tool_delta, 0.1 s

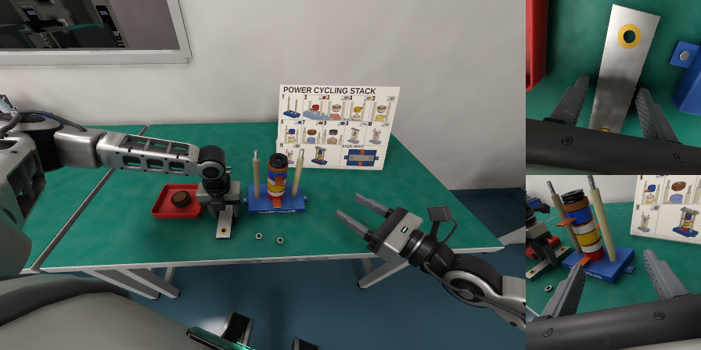R 214 361 241, -60 17 78, 79 0 61, 68. L -117 473 295, 0 100 0, 100 0 4, 56. Base. Head 17 46. Camera 491, 0 72 70, 100 0 0

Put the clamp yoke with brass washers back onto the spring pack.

R500500500 L500500503500500500500 B500500500 E499499
